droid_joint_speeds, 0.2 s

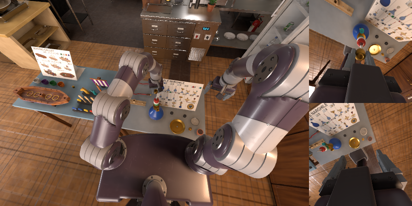R joints 22 -2 29 109 0 37 -1, 379 -318 575, 13 -5 -99, -36 -93 0, 94. L joints -21 50 15 75 0 39 31, 509 12 403, 0 -1 -100, 17 -99 1, 31. Torso joints 957. Base. Camera 10 1 1115, 49 2 -87, 4 -100 0

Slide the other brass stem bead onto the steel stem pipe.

[-0.01, 0.01, 0.00, -0.01, 0.00, 0.00, 0.01, 0.00, 0.00, 0.01, 0.00, -0.02, 0.00, 0.01, -0.01, 0.78, 0.000, 0.000, 0.000, 0.00]
